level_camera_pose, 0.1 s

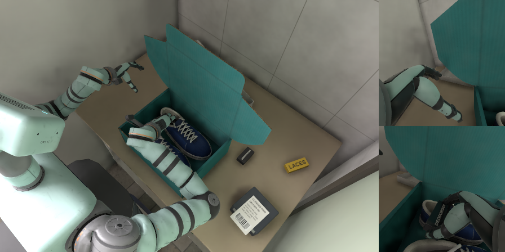R -104 866 503, -20 85 49, 87 -7 49, 64, tips 13 2 105, 18 78 105, 4 79 105. L -190 791 650, 59 81 4, -14 14 -98, 81, tips 13 11 103, 18 -89 104, 4 -90 105. Base. Camera 990, 1 87 49, 100 -1 0
R474716376480585549587493549064t500500500i500500500m500500500 L452698412559581504486514402081t500500500i500500500m500500500 B500500500

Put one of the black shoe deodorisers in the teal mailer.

R474720376479585549587493550049t501527498i499482500m500491500
